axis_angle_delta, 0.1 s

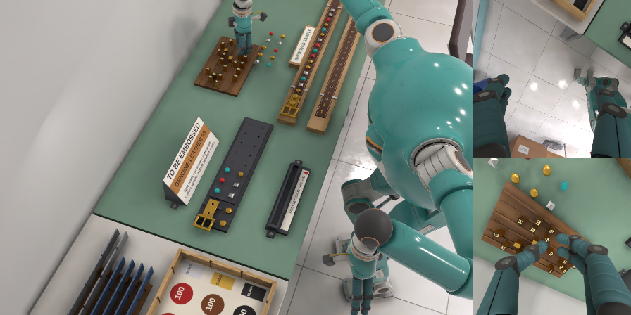R 491 -441 101, 1 5 -100, -23 97 4, 14, tips 0 -16 146, 12 15 146, -12 15 146. L 330 479 234, 0 0 -100, 0 -100 0, 126, tips 0 75 145, 12 -74 147, -12 -74 147. Base. Camera 634 978 1394, -5 -60 -80, -100 9 0

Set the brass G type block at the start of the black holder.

right position: 0.0 -0.6 -1.0; rotation: -0.56 -0.72 0.41 0.5; gripper: 1.3; thumb: 0.0 0.1 0.0; index: 0.0 -0.1 0.0; middle: 0.0 -0.1 0.0
left position: 0.0 0.0 0.0
base: 0.0 0.0 0.0
